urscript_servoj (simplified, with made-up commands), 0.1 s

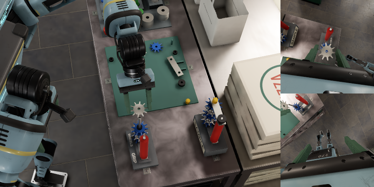R joints 140 33 -71 104 128 -115 84, 336 -145 403, 0 0 -100, 0 -100 0, 110. L joints 129 37 -106 101 -71 52 -6, 527 74 194, 21 -49 -84, -91 -41 1, 57. Torso joints 467. Base. Camera 659 -548 1334, -10 51 -86, 98 21 0
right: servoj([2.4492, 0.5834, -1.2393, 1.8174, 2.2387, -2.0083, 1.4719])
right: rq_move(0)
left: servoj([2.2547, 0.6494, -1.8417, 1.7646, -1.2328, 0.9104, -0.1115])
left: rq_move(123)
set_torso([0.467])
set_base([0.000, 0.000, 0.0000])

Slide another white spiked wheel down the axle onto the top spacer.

right: servoj([2.4503, 0.5817, -1.2390, 1.8173, 2.2396, -2.0075, 1.4737])
left: servoj([2.2310, 0.5949, -1.8411, 1.7270, -1.2491, 0.8921, -0.0976])
left: rq_move(146)
set_base([0.000, 0.000, 0.0002])
